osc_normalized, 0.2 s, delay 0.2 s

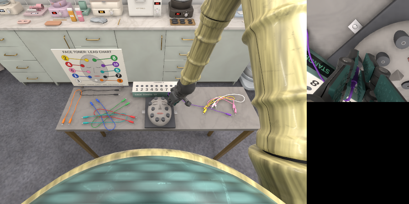R 657 -115 92, 29 17 -94, -50 86 0, 11. Base. Camera 123 0 808, 60 0 -80, 0 -100 0

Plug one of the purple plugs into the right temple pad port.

[0.011, -0.002, 0.016, 0.000, 0.000, 0.000, 0.90, 0.000, 0.000, 0.000]
